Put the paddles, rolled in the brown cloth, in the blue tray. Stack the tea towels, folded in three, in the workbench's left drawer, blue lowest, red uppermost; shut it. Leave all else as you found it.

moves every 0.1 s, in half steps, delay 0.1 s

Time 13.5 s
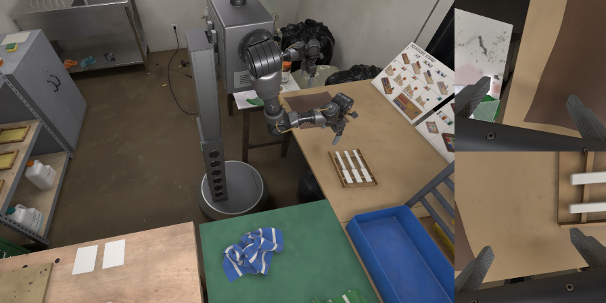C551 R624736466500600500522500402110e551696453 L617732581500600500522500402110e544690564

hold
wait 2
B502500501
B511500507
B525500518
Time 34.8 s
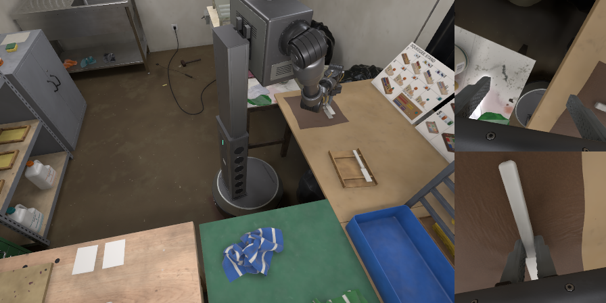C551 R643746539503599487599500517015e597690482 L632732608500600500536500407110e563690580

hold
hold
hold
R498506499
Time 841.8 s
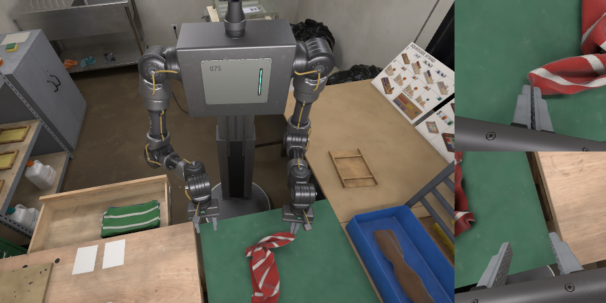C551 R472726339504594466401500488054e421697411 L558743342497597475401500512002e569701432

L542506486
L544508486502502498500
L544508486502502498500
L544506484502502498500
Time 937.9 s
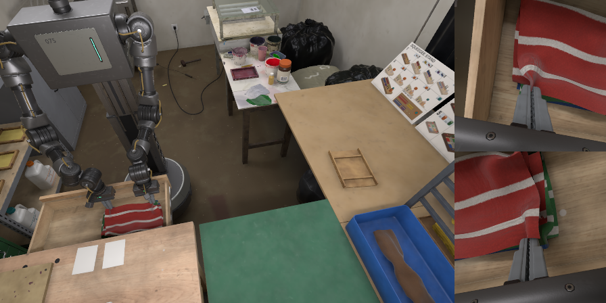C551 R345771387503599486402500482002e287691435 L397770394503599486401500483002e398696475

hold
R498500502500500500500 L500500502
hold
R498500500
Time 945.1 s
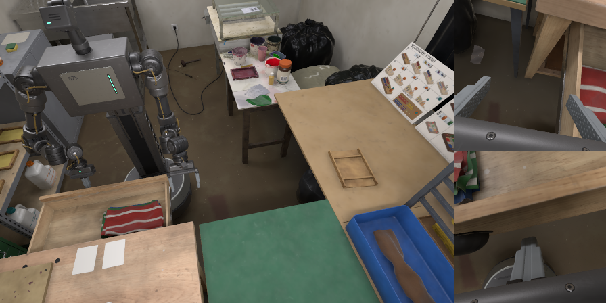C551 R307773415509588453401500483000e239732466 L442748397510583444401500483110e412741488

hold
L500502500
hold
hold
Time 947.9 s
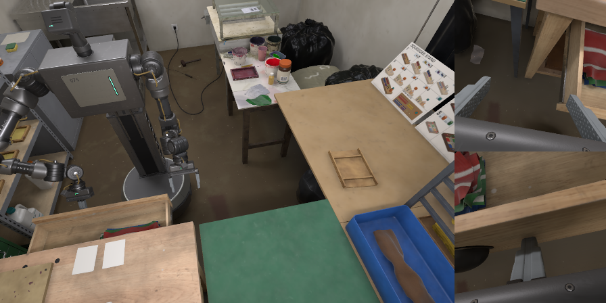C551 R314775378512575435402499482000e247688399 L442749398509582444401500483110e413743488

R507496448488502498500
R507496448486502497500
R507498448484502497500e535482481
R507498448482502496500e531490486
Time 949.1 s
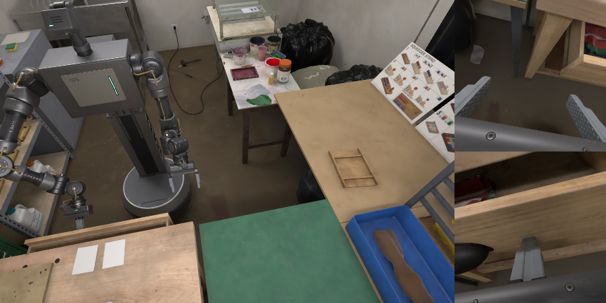C551 R319775354515554417402499482000e260689395 L442749398509582444401500483110e412742488

R508498451484502497500e510528512
R508498451484500497500e509530514
R506498452484500497500e511530517
R508498453484502497500e510530518
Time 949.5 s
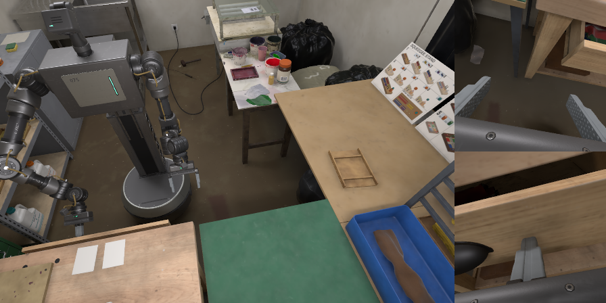C551 R320775345516544412402500482000e262696398 L442749398509582444401500483110e413743488

R508496453486502497500e513532517
R508496453486500497500e513532517
R508496453484500497500e516532520
R508496453484500497500e522534521
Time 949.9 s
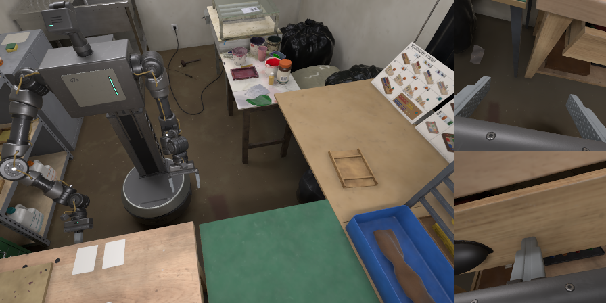C551 R322775336517534407402499482000e265705403 L442749398509582444401500483110e413742488

R507496457486502497500e520530521
R504498460e517522516
R504498462496500499500e515514507
R504498462496500499500e518506502
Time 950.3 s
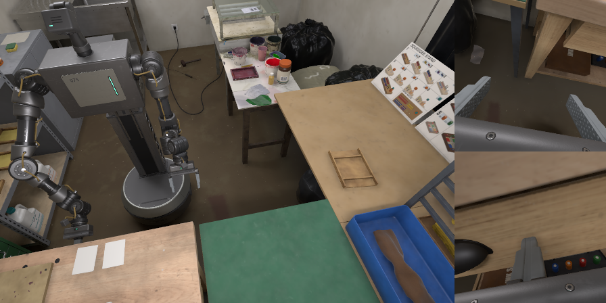C551 R323775328517527405402500483000e269710406 L442749398509582444401500483110e412742488

R506498462e523504499
R506498462496502499500e525502499
R505498464
R504498472498500500500
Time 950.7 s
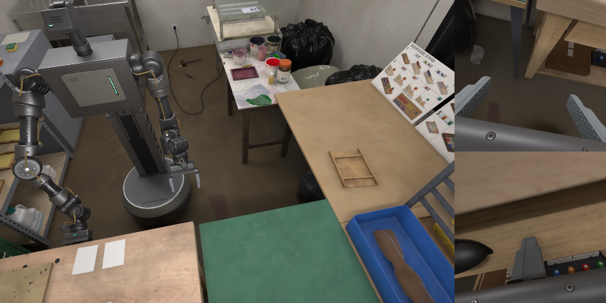C551 R324775323517524404401499483000e272710407 L442749398509582444401500483110e412742488

R502500480
R502498482
R502498482
R502498480
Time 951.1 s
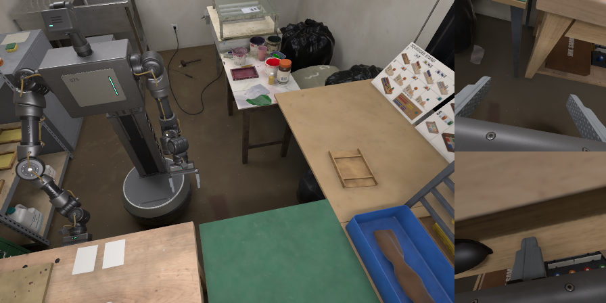C551 R325775320517524404402499483000e275711407 L442749398509582444401500483110e413742488

R502498480
R502498482
R502498480
hold
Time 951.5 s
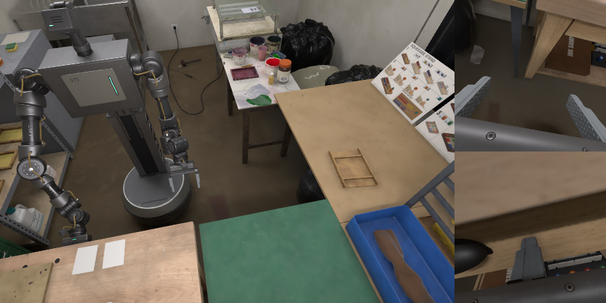C551 R325775318517524404402499483000e276711407 L442748398509582444401500483110e413742488

hold
R497496505502500500500
R491494533
R488496557504500501500e456486495
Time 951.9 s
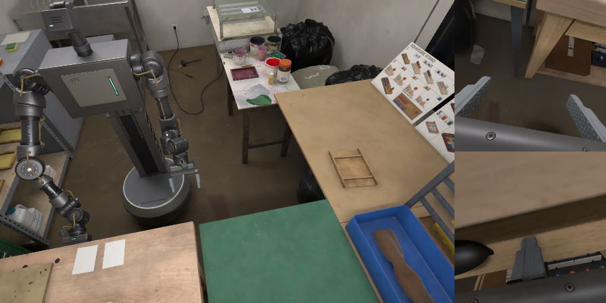C551 R325774320517524404402499483000e275711406 L443749398509583444401500483110e413742488

R484492566506500501519e457484493
R478482567510500500500e445474491
R470476567514500501535e435464489
R466472566516500503500
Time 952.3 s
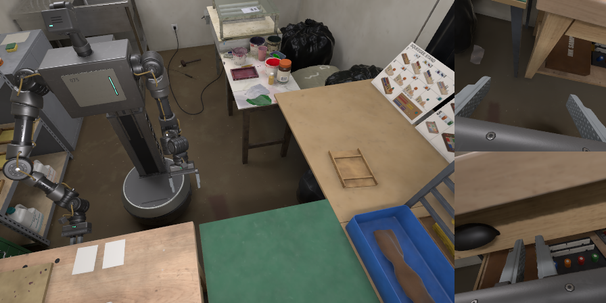C551 R321771334517530406402500483023e264707405 L443749398509582444401500483110e413742488

R465470568518500504524
R467470569518500504500
R465470568518500504523e438480512
R465472568518500504500
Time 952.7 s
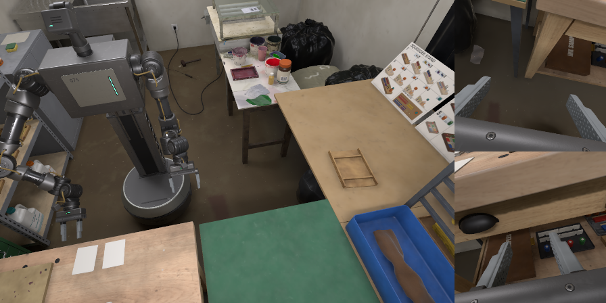C551 R314765348516543411402499482061e251699404 L442749398509582444401500483110e412742488

R465470568518502502524
R467470569518500502500e450490522
R467472569518500504523e450504533
R465472570518500504500e458508534
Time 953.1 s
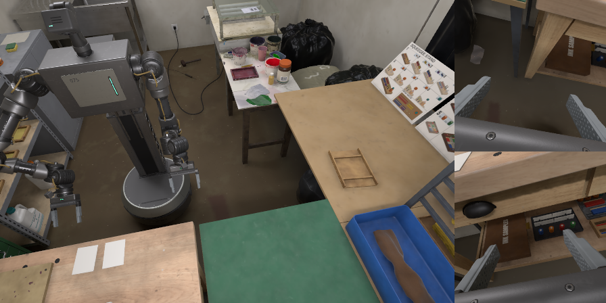C551 R306758365514556418402500482106e236696409 L442749398509583444401500483110e413742488

R468474565516500503500e464514535
R479484541510500502500e480514527
hold
R498500502
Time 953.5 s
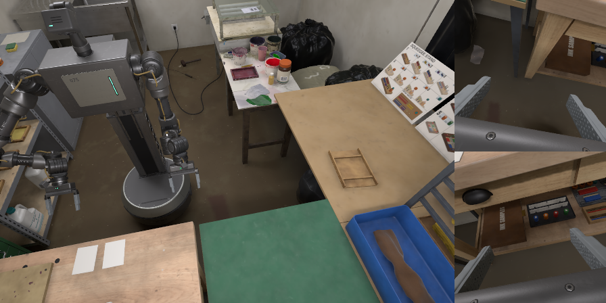C551 R302754374514562423402499482110e231698414 L442749398509582444401500483110e413742488

hold
R500500500
hold
hold
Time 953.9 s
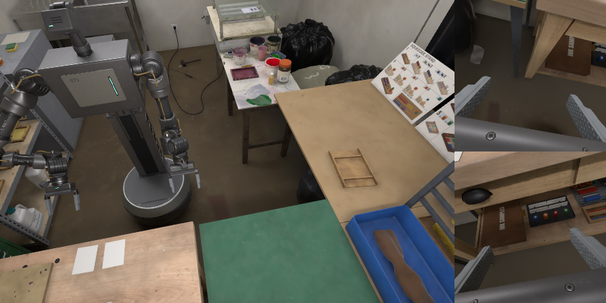C551 R302754374514562423402499482110e231698414 L442749398509582444401500483110e413742488

hold
hold
hold
hold
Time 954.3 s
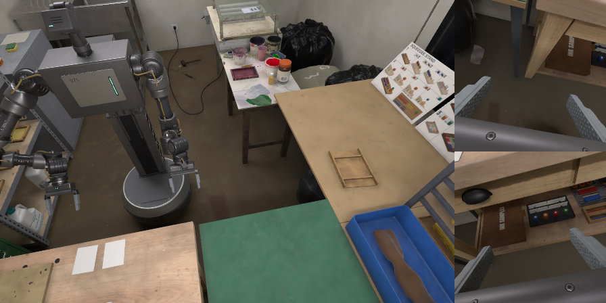C551 R302754374514562423402499482110e231698414 L442749398509582444401500483110e413742488

hold
hold
hold
hold
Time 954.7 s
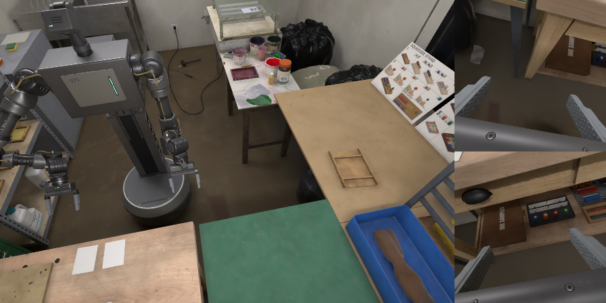C551 R302754374514562423402499482110e231698414 L442749398509582444401500483110e413742488

done
